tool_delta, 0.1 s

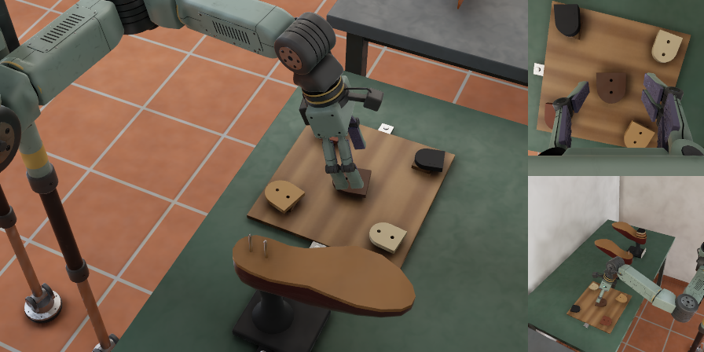R 110 1010 934, 32 94 -9, -26 -1 -97, 80. Camera 1091, -3 74 67, 100 4 0

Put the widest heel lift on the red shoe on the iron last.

R486493521500500500500
